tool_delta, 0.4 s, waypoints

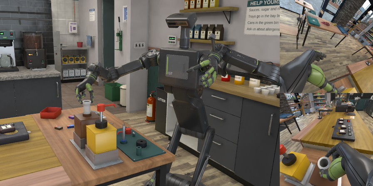R -274 379 1317, 32 77 -55, -87 0 -50, 25, tips 15 19 124, 15 72 125, 6 45 63, -10 42 56, -22 42 51. L 253 200 1148, -86 45 -25, -37 -21 91, 96, tips 15 12 123, 21 -106 124, 4 -106 125, -13 -107 122, -28 -104 102. Base. Camera 613, 1 24 97, 100 -2 0

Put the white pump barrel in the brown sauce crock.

R466501540500499499485t501516497i502482496m500499500r501499501l500500500 L500500500500500500500 B500500500
